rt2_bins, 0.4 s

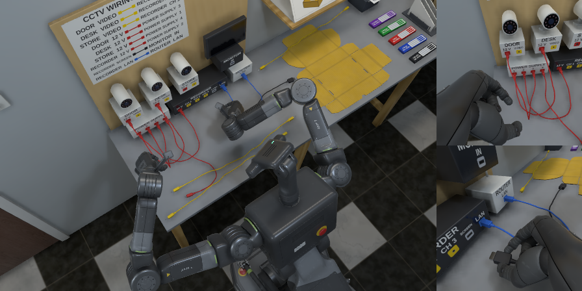R 628 -91 852, 69 12 -71, 20 -98 2, 7, tips 16 31 124, 16 62 126, 6 44 66, -10 42 58, -22 41 53. L 465 298 1055, 12 -46 -88, -97 -24 0, 17, tips 15 -25 124, 15 -70 125, 6 -43 74, -10 -40 66, -21 -39 59. Base. Camera -116 401 2246, 39 -23 -89, -56 -83 -3

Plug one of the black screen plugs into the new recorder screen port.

0 155 116 121 128 127 93 255 128 128 128 128 128 128 128 128 129 128 128 129 128 128 128 128 128 128 128 128 128 211 128 128 128 128 128 128 128 128 128 128 128 128 128 128 128 128 128 128
